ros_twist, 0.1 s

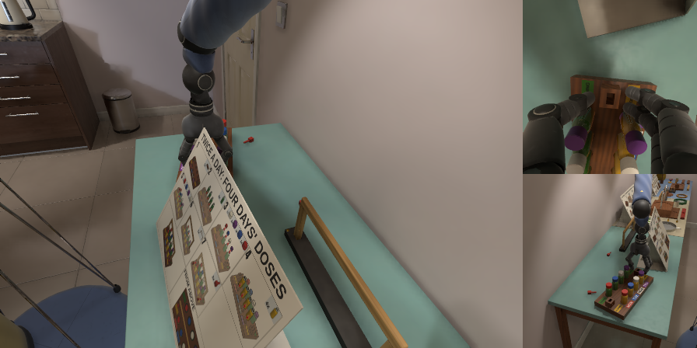R 609 -107 72, -1 0 -100, -87 49 1, 49, tips 0 -37 177, 15 35 178, -15 35 178. Camera 337 -680 543, 51 59 -62, 79 -62 6

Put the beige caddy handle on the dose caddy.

twist: {linear: {x: 0.059, y: -0.134, z: 0.098}, angular: {x: 0.01, y: 0.00, z: 0.04}}
gripper: {position: 0.041}
thumb: {thumb_x: 0.000, thumb_y: 0.000, thumb_z: 0.000}
index: {index_x: 0.000, index_y: 0.000, index_z: 0.000}
middle: {middle_x: 0.000, middle_y: 0.000, middle_z: 0.000}
